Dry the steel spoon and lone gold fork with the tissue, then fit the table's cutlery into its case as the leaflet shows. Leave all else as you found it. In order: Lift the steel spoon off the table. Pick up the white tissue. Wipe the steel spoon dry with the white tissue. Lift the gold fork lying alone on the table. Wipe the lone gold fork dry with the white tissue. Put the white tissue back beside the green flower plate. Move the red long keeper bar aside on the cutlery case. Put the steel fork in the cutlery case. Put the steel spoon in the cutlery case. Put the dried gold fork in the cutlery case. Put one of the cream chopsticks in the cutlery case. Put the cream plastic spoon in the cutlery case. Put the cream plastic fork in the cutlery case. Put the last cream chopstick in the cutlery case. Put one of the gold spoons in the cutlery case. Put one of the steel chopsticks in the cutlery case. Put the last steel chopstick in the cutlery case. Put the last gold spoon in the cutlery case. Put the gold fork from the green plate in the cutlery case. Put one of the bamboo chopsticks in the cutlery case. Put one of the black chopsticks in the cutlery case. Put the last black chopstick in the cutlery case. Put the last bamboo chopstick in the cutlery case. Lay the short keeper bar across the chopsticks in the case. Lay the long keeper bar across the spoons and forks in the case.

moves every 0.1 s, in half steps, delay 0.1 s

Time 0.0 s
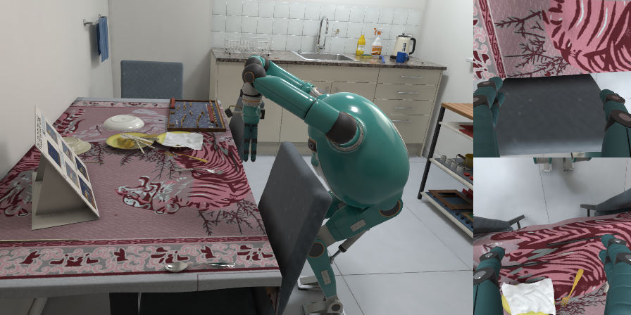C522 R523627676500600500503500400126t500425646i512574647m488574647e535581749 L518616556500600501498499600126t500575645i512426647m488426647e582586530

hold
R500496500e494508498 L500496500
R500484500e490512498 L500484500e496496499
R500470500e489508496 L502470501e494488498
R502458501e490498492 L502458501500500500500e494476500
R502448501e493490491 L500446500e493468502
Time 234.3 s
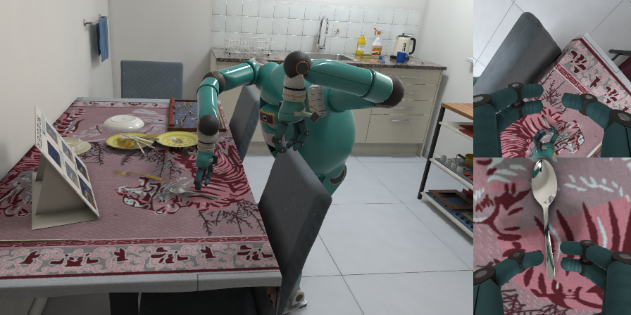C522 R479660573491600503524499597019t500481629i512517631m488518631e484584643 L543598510500600500432500427022t500520630i512482630m488482630e611558533

hold
R499500501
hold
hold
R499504499
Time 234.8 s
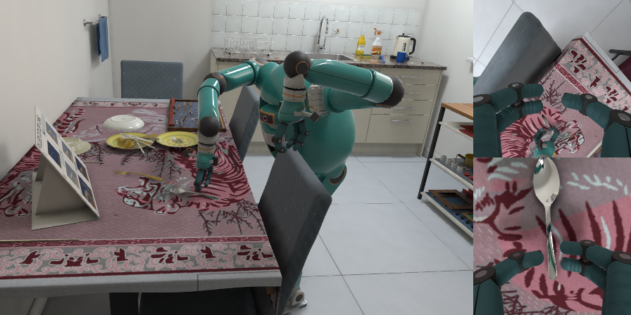C522 R479660572490600503524500597019t500481629i512517631m488518631e485584643 L543598510500600500432500427022t500520630i512482630m488482630e611558533

R497508500
R497512500503500500500
R497512500
R497512500504498498500
R497510500
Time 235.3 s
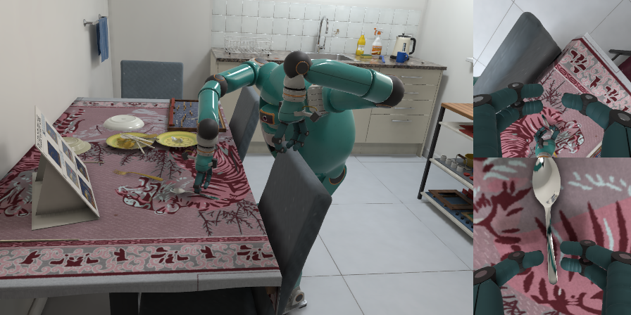C522 R478662572491599504523498597019t500481629i512517631m488518631e486586642 L543598510500600500432500427022t500520630i512482630m488482630e611558533

R499510499503500500500
R497510500503500500500
R497512500503500500500
R497512500503500500500
R497510500
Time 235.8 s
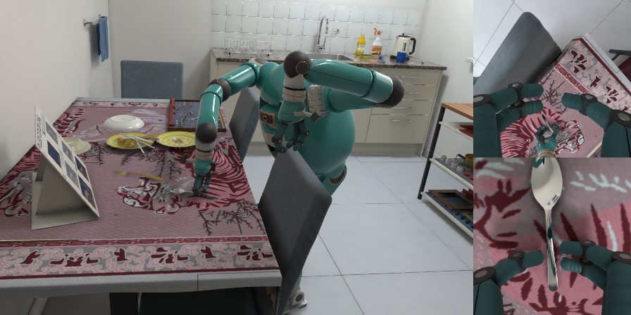C522 R477665572492599507523495597019t500481629i512517631m488518631e490590640 L543598510500600500432500427022t500520630i512482630m488482630e611558533

R497510500
R497510500501500501500
R500510500
R500510500
R500510500
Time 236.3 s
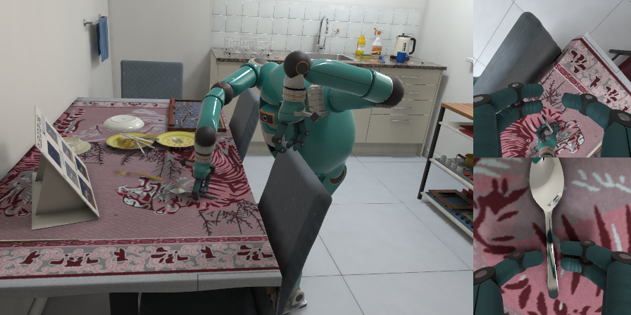C522 R477668572491599508523494597019t500481629i512517631m488518631e492593639 L543598510500600500432500427022t500520630i512482630m488482630e611558533

R500510500
R500500500
hold
Rt500500501
hold
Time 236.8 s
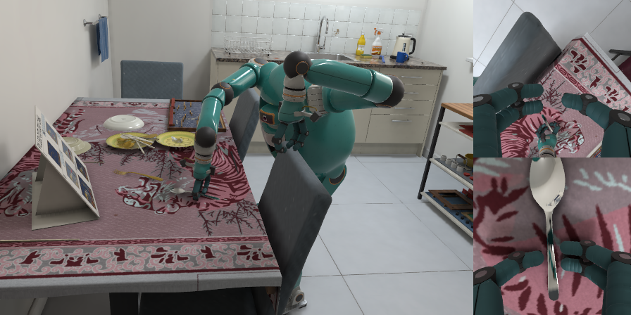C522 R477668572491599508523494597019t500481629i512517631m488518631e492593639 L543598510500600500432500427022t500520630i512482630m488482630e611558533

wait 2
R500496500
R500492500t500504500i500496500m500496500
Rt500505500i500495500m500495500
Ri500495500m500495500
Rt500504500i500495500m500495500
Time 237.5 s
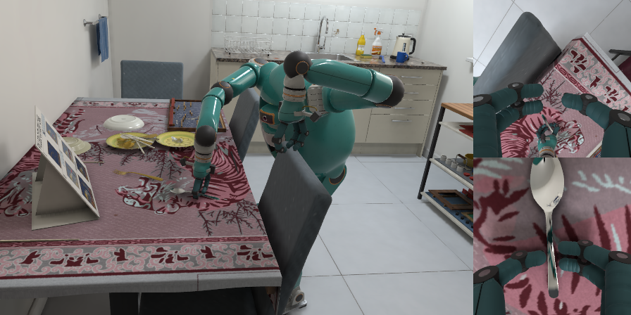C522 R477667572491599508523494597013t500485630i512514631m488515631e492592639 L543598510500600500432500427022t500520630i512482630m488482630e611558533

Rt500503500i500495500m500495500
Rt500503500i500495500m500495500
Rt500504500i500495500m500495500
Rt500500499i500499499m500499499
Rt500502497i500499498m500498498
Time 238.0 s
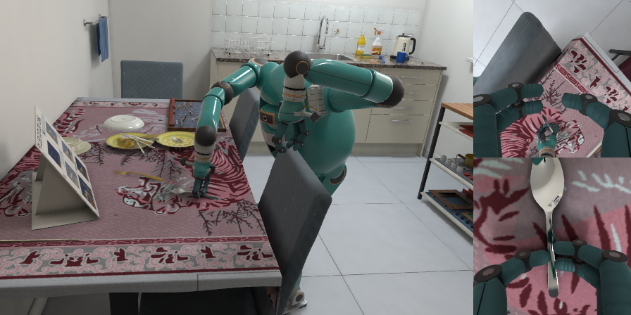C522 R477667572491599508523494597004t500488630i512509631m488510631e492592639 L543598510500600500432500427022t500520630i512482630m488482630e611558533

Ri500498498
R500500500t500504498i500497499m500497499
R500496500t500503499
R500494500
R499488501
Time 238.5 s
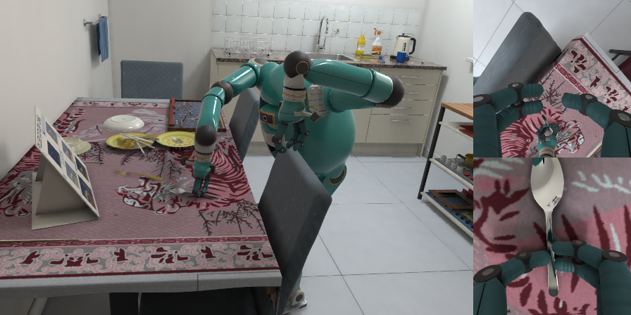C522 R477666572491599508523494597002t500489629i512508630m488508630e492591639 L543598510500600500432500427022t500520630i512482630m488482630e611558533

R499480501i500498499m500498499
R500470500t500503499
R500462500
R499456499
R499456499i500498499m500498499
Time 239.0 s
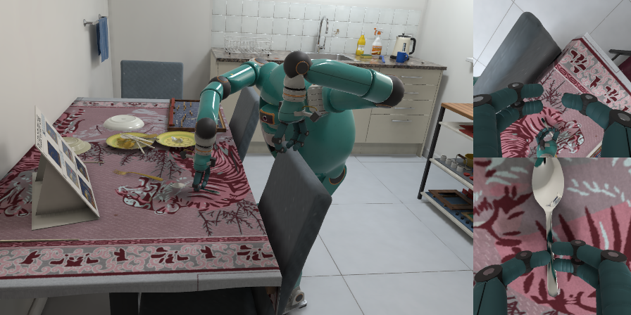C522 R477658572491599508523494597001t500489629i512507630m488508630e489586640 L543598510500600500432500427022t500520630i512482630m488482630e611558533

R500472500
hold
hold
hold
R500494524499498499500
R497486551
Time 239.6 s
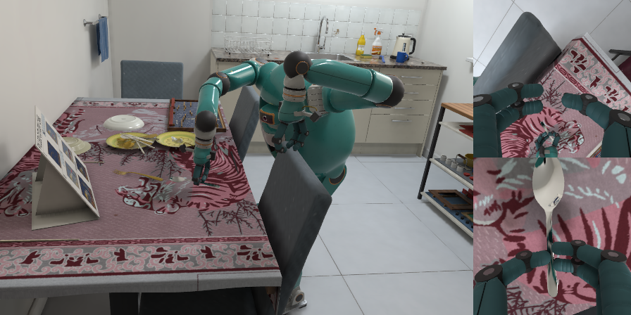C522 R477654572491599508523494597001t500489629i512507630m488508630e485582642 L543599510500600500432500427022t500520630i512482630m488482630e611558533

R491476575499496499500
R494474589499496499500
R494472602499496499500
R492468617499494499500
R488466629499494499500
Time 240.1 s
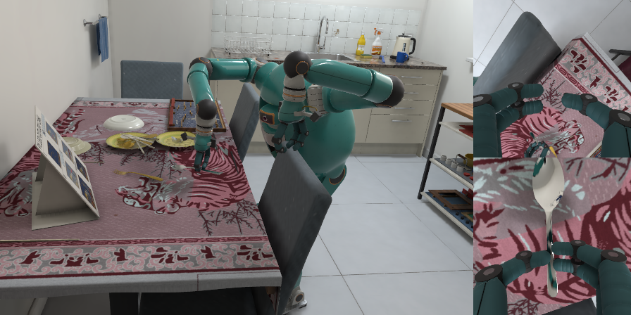C522 R476649592491599506520496598001t500490629i512507630m488508630e468571659 L543598510500600500432500427022t500520630i512482630m488482630e611558533

R484472637500494500500e447452622
R480478638500494500500e457458628
R475484634499492499500e468470628
R471492633499492499500e477480633
R467498632500494500500e488488635
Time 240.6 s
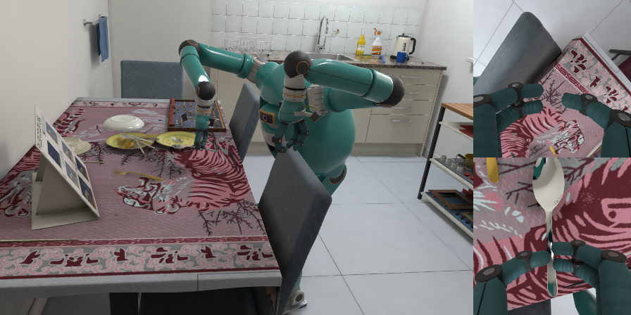C522 R471643632491600503513498599001t500490629i512507630m488508630e453559700 L543599510500600500432500427022t500520630i512482630m488482630e611558533

R465498631500494500500e501492636
R465500631500494500500e513498644
R464498629500494500500e527500646
R461500629500494500500e542502644
R460498628500492500500
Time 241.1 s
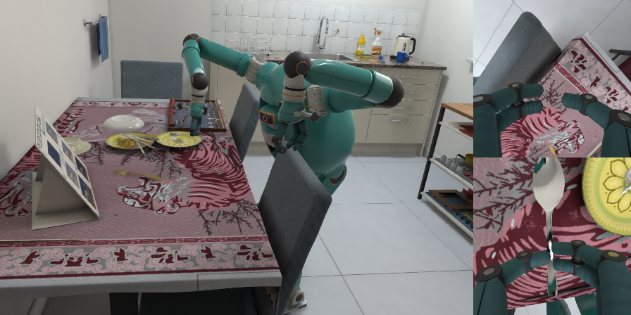C522 R462642666492600500507500600001t500490629i512507630m488508630e459558739 L543598510500600500432500427022t500520630i512482630m488482630e611558533

R467500632501492501500
R473498637501494501500
R479500640500494500500
R483498641499494501500
R493498648500494503500
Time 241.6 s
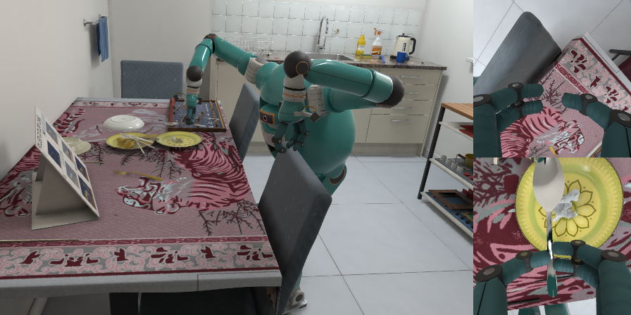C522 R455643698492600498501502600001t500490629i512507630m488508630e477561767 L543598510500600500432500427022t500520630i512482630m488482630e611558533

R503498654501494501500e646520583
R512500657501494499500e648524566
R515502656500492500500e642520545
R521508659500492500500e631502525
R529518661501492499500e606468505
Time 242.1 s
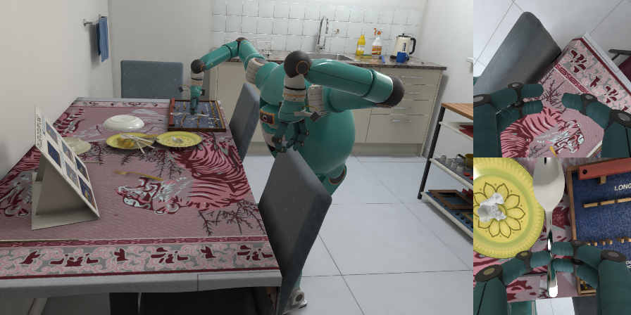C522 R457643742491599495494505600001t500490629i512507630m488508630e523565788 L543598510500600500432500427022t500520630i512482630m488482630e611558533

R532524656500492500500e570436485
R530530651500492500500e530420476
R529536653500492500500e508444480
R527538649500494500500e488472489
R522536628500494500500e474490496
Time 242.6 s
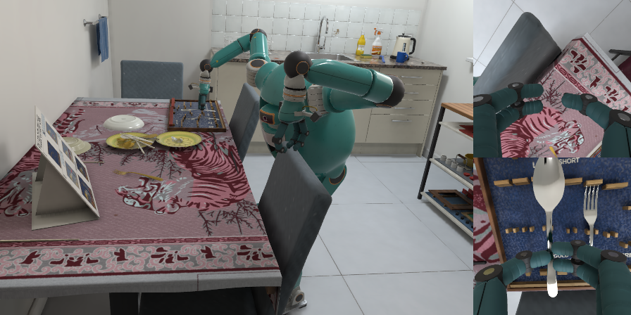C522 R465651783492599492489507599001t500490629i512507630m488508630e531552785 L543599510500600500432500427022t500520630i512482630m488482630e611558533

R513528601500494500500e464496497
R506520568e467500497
R502512540e477500498
R501504517e487498499
R502500504501498501500
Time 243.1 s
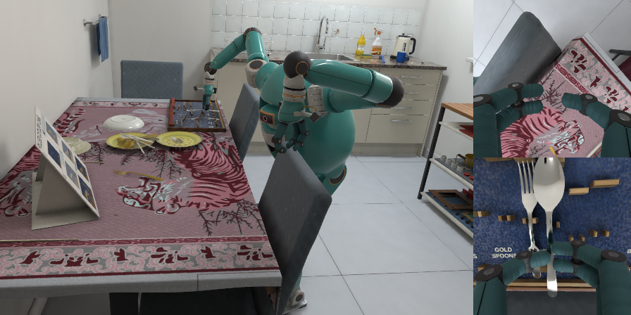C522 R467657803492599491486507599001t500490629i512507630m488508630e524552784 L543599510500600500432500427022t500520630i512482630m488482630e611558533

hold
hold
R493514496499500499500e480504498
R488530495499498499500e466508499
R493534496499498499500e467510500
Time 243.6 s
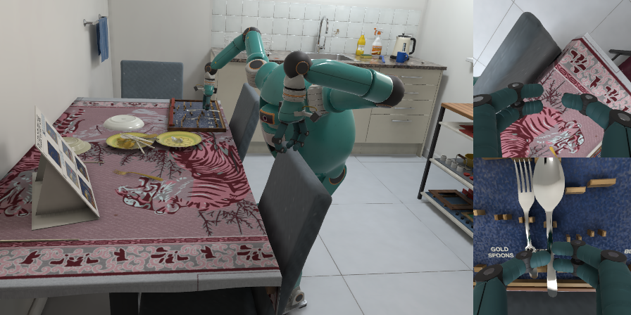C522 R466659803492599491485507599001t500490629i512507630m488508630e520552784 L543599510500600500432500427022t500520630i512482630m488482630e611558533

R499528499
R503522500
R503514500
R503508500
Rm500499500
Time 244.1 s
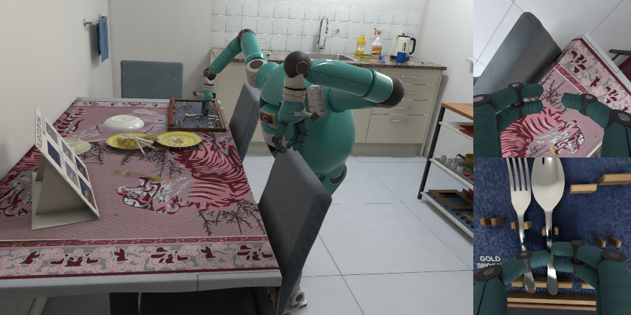C522 R466665803492599491485508599001t500489629i512507630m488508630e518554784 L543598510500600500432500427022t500520630i512482630m488482630e611558533

Rt500501500i500499500
Rt500499500i500501500m500501500
Rt500498500i500503500m500503500
Rt500496500i500504500m500504500
Rt500495500i500506501m500505500
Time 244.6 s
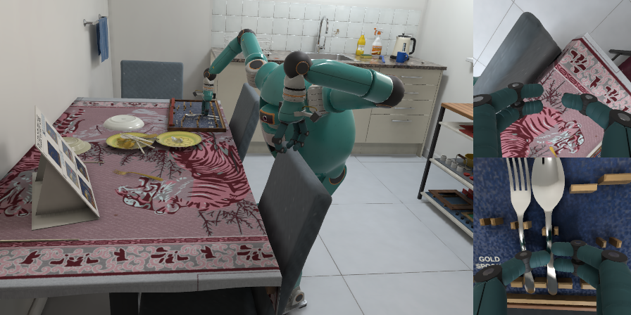C522 R466665803492599491485507599004t500488629i512507629m488510630e518554784 L543599510500600500432500427022t500520630i512482630m488482630e611558533

R500504500t500491500i500511502m500507500
Rt500495500i500513502m500506500
Ri500513503
Ri500511503
Ri500509503
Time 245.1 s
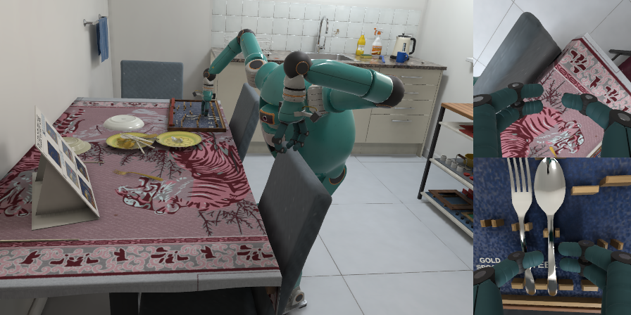C522 R466665802492599491484507598019t500481629i512517629m488517630e517554784 L543599510500600500432500427022t500520630i512482630m488482630e611558533

R503498503i500508503
R503496503i500507504
hold
R504500501i500504503
Ri500503503
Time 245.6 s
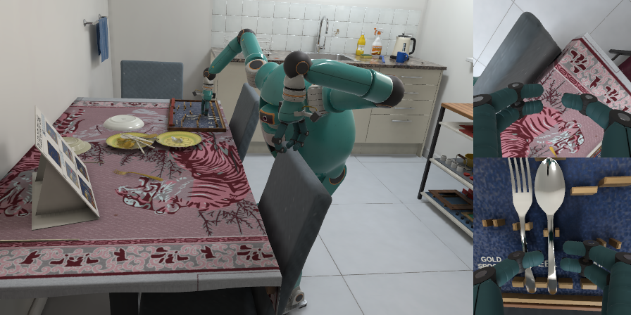C522 R466665802492599491484508598021t500481629i512521631m488517630e518553784 L543599510500600500432500427022t500520630i512482630m488482630e611558533

Ri500502502
R503496503i500501502
R503476503i500500502
R500454492
R488446448500504500500i500497499
R475452402500506500500i500497498
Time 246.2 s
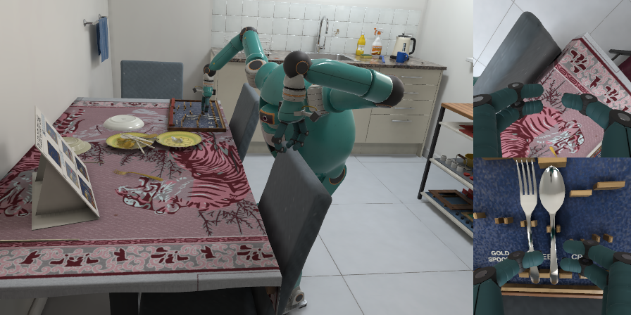C522 R465657798492599491486508599021t500481629i512521633m488517630e521548783 L543598510500600500432500427022t500520630i512482630m488482630e611558533

R467460376500506500500t500502499i500495497m500498499
R465468369500508500500t500499500i500498498m500500501
R466476364500508500500t500501499i500497498m500499499e475476480
R466482364499508499500t500502499i500497499m500498499
R466486364499508499500t500503499
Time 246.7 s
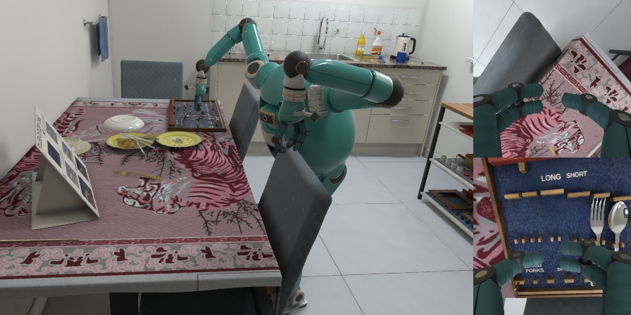C522 R457648764492599493492506600017t500482629i512516630m488516630e515540776 L543598510500600500432500427022t500520630i512482630m488482630e611558533

R468492363499508499500
R468496363500510500500t500499501i500501501m500501501
R465500363500510500500
R465502363499510499500
R466502361497510500500
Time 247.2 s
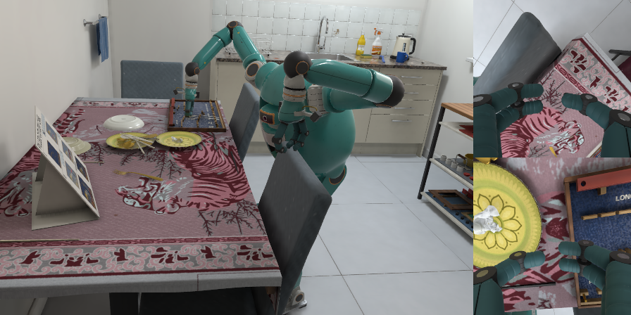C522 R448647728493600495499504600016t500483629i512516630m488516630e496549775 L543598510500600500432500427022t500520630i512482630m488482630e611558533

R466500364499510501500
R466500364500510500500
R466502361501508499500e391620442
R466502361500508500500e397608414
R468500363500508500500e409592398
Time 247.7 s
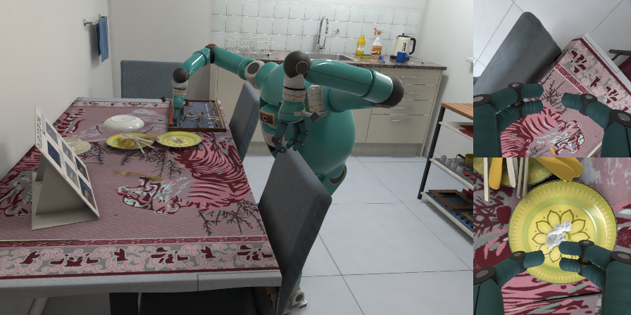C522 R440646696493600497506504600017t500482629i512516631m488516630e474573768 L543598510500600500432500427022t500520630i512482630m488482630e611558533

R469502364501508499500e421580382
R471506363501508499500e433560372
R471504363501508501500
R471510366501508501500
R469514367500508500500
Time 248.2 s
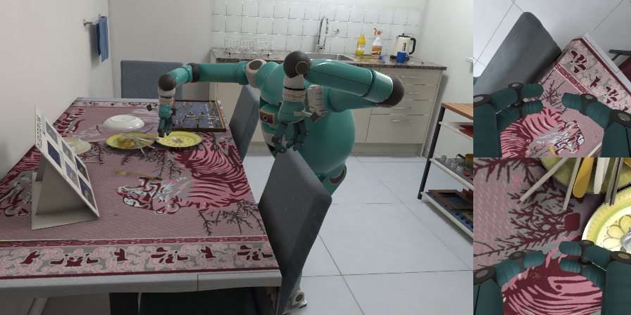C522 R430647656493600499514502599017t500482629i512516631m488516630e452594728 L543599510500600500432500427022t500520630i512482630m488482630e611558533

R469522367500508500500
R471530368501506501500
R471538374501506501500
R472542382501506501500
R475540396501506501500
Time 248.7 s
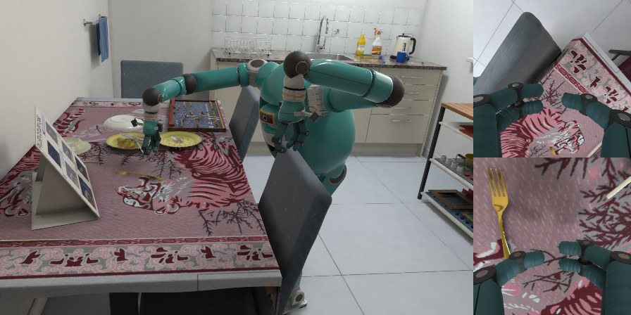C522 R422654621494600502521500598017t500482629i512516631m488516630e453598690 L543598510500600500432500427022t500520630i512482630m488482630e611558533

R479534413
R484524440499502501500
R490516461499502501500
R492510482
R495504493
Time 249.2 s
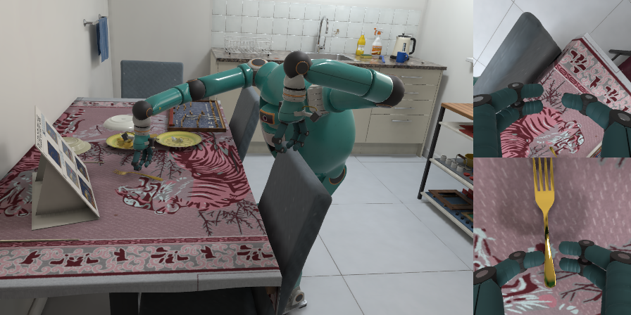C522 R418659606494600502524499597017t500482629i512516631m488516630e463597668 L543598510500600500432500427022t500520630i512482630m488482630e611558533

hold
hold
hold
hold
R500502500
R499506499
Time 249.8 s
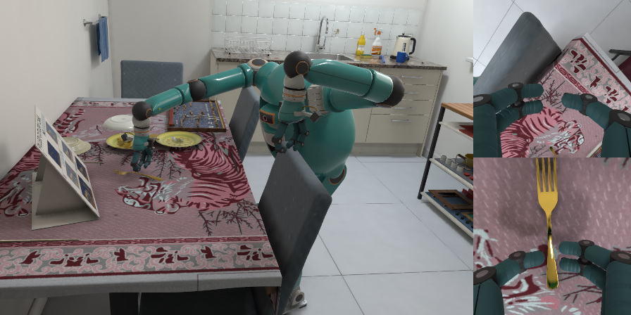C522 R418660606494600502524500597017t500482629i512516631m488516630e463597667 L543598510500600500432500427022t500520630i512482630m488482630e611558533

R499510499
R499512499
R499512499499500501500
R499512499
R497510500
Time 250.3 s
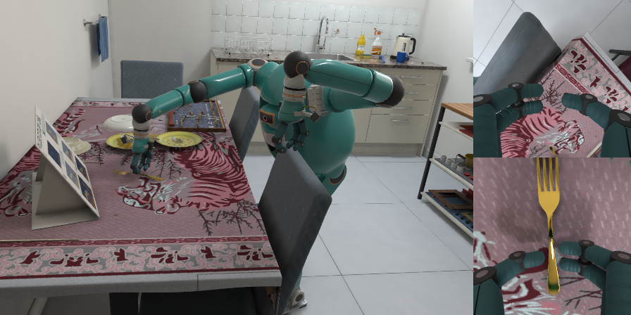C522 R417663606493600501524500597017t500482629i512516631m488516630e464598666 L543598510500600500432500427022t500520630i512482630m488482630e611558533

R499510499
R499510499
R499512499
R500510500
R500510500
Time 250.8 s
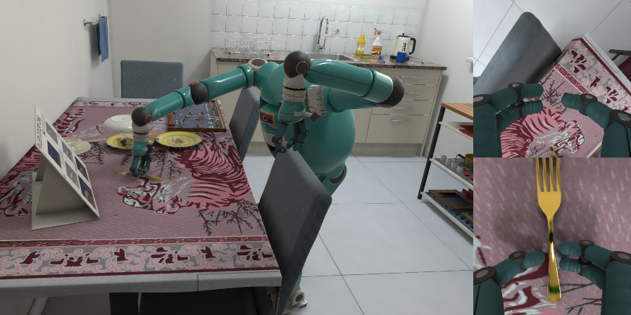C522 R417666605493600501524501597017t500482629i512516631m488516630e466599664 L543598510500600500432500427022t500520630i512482630m488482630e611558533

R499510501
R500510500
R500510500
R500510500
R500500500
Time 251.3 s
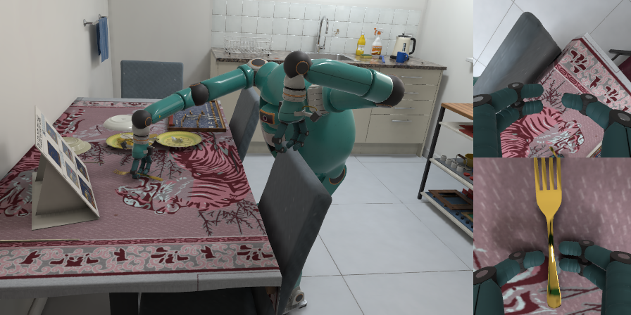C522 R417668605493600501524501597017t500482629i512516631m488516629e467600663 L543598510500600500432500427022t500520630i512482630m488482630e611558533

Rm500501501
Rm500501501
hold
Rm500501501
hold
R500500500
R500494500m500501501
R500490500t500503500i500497500m500498501
R499492499t500505500i500495500m500495500
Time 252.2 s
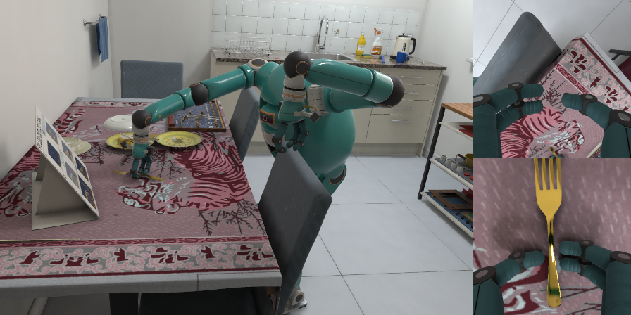C522 R417667605493600501524501597017t500482629i512516631m488517631e466600664 L543598510500600500432500427022t500520630i512482630m488482630e611558533

hold
Rt500504500i500495500m500494499
R500498500t500503500i500495500m500495500
Rt500503500i500495500m500495500
Rt500503500i500495500m500495500
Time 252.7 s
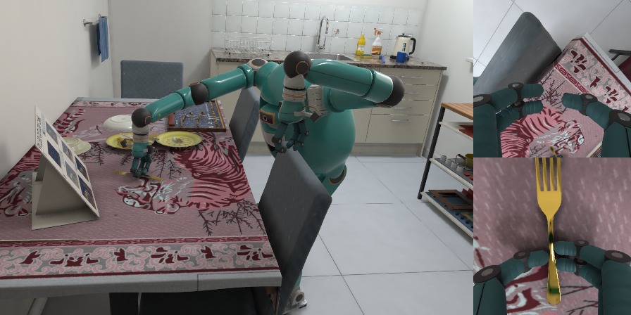C522 R417666605493600501524501597005t500488629i512509631m488510631e466599664 L543598510500600500432500427022t500520630i512482630m488482630e611558533

Rt500499500i500499500m500499500
Rt500501498i500499498m500498498
Rt500502498i500498498
Rt500504498i500497498m500497498
R501498499
R500496500
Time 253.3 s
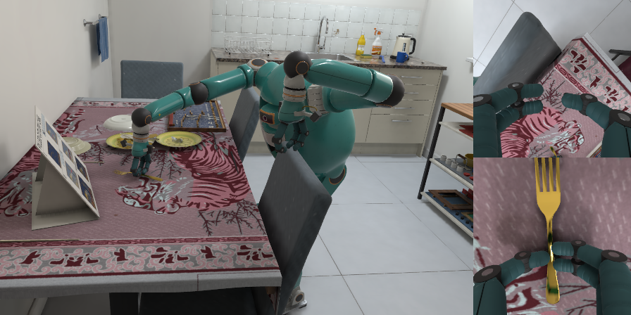C522 R417666605493600501524501597002t500489629i512507630m488508630e466599664 L543598510500600500432500427022t500520630i512482630m488482630e611558533

R500490500
R500480500
R499470499
R499462499
R499456499
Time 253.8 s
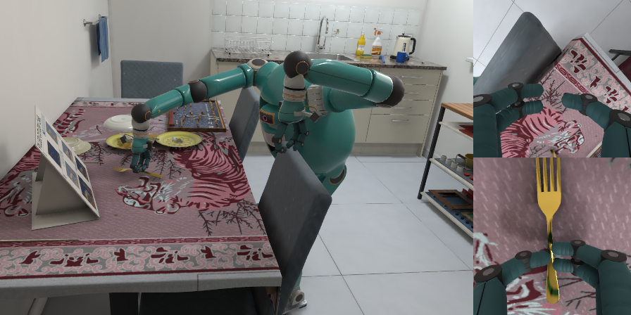C522 R417660605493600501524501597001t500489629i512507630m488508630e464597665 L543598510500600500432500427022t500520630i512482630m488482630e611558533

R500456500
R500470500
R499490501500502500500
R500500500
hold
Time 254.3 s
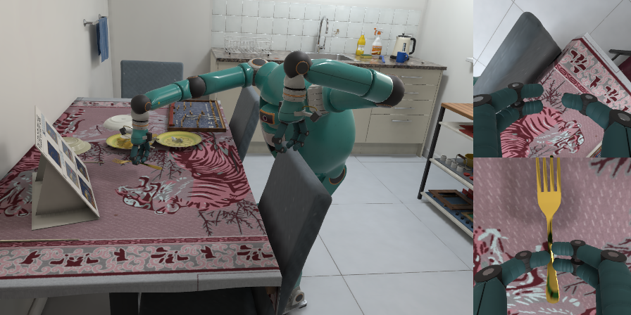C522 R417654605493600501524501597001t500489629i512507630m488508630e463594667 L543598510500600500432500427022t500520630i512482630m488482630e611558533

R501498501
R505492518499498499500
R512484540499496499500
R519476566500496500500
R525468579500494500500
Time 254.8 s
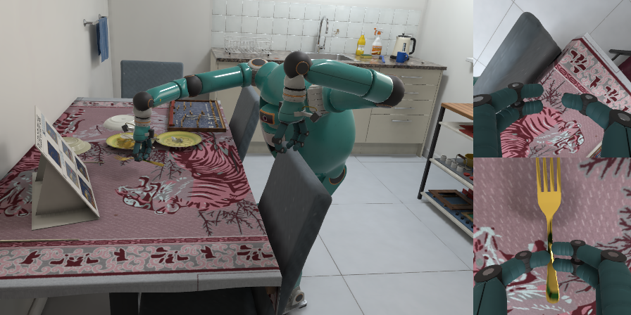C522 R419651611493600500523501597001t500489629i512507630m488508630e458594675 L543599510500600500432500427022t500520630i512482630m488482630e611558533

R530466592499494499500
R535466607499492499500
R540470620499492499500
R542476627500490497500
R542484630500490497500
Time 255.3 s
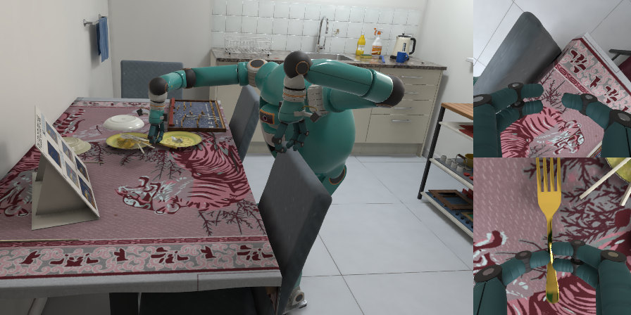C522 R429643643493600499515502599001t500489629i512507630m488508630e450593716 L543598510500600500432500427022t500520630i512482630m488482630e611558533

R542492627500490497500
R542496627501490499500
R542498630501490499500
R542498630499490499500
R542498630499490499500
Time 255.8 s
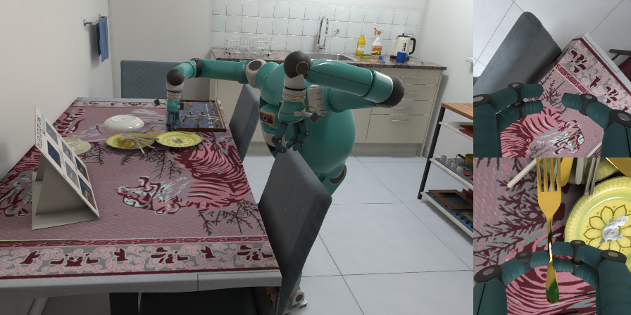C522 R440642674493600498506502600001t500489629i512507630m488508630e457588744 L543599510500600500432500427022t500520630i512482630m488482630e611558533

R542498630501490499500
R540498628501490499500
R540500628500490500500
R542502630500488500500
R543508631501488499500e617380523
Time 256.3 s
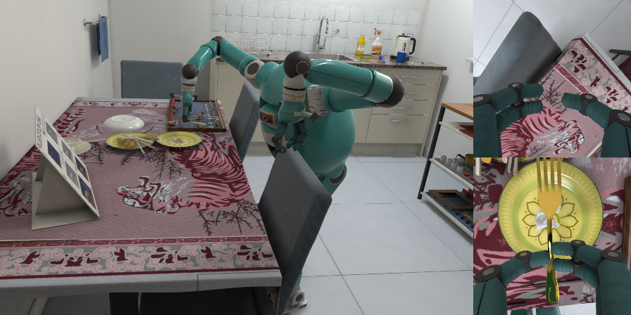C522 R453643712494600497496503600001t500489629i512507630m488508630e489556774 L543598510500600500432500427022t500520630i512482630m488482630e611558533

R543518628501490499500e602404506
R540528625500490500500e585428499
R540540623500490500500e562450494
R538546616500492500500e542472495
R533542597501492499500
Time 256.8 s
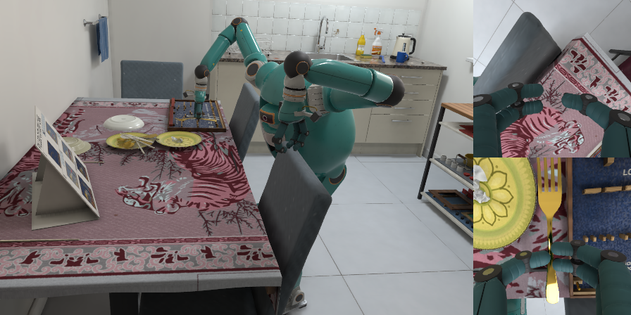C522 R464652744494600495488504599001t500489629i512507630m488508630e509539774 L543599510500600500432500427022t500520630i512482630m488482630e611558533

R526534575503494500500
R518524551503496500500
R510514531
R505506513500498500500
hold
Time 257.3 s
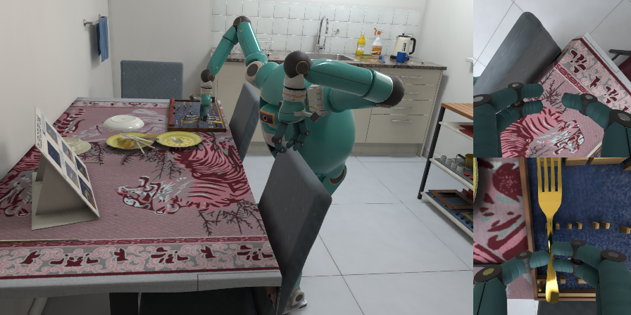C522 R468658756494600496485503599001t500489629i512507630m488508630e510538774 L543598510500600500432500427022t500520630i512482630m488482630e611558533

hold
R499512501496500499500
R497524503491500498500
R499528504
R501524501
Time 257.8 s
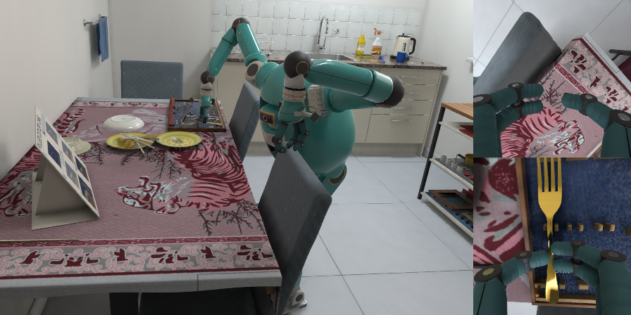C522 R468661756495600492485507599001t500489629i512507630m488508630e509540775 L543598510500600500432500427022t500520630i512482630m488482630e611558533

R504520498
R503514500
R501508501500498500500
Ri500499500m500499500
Rt500501500
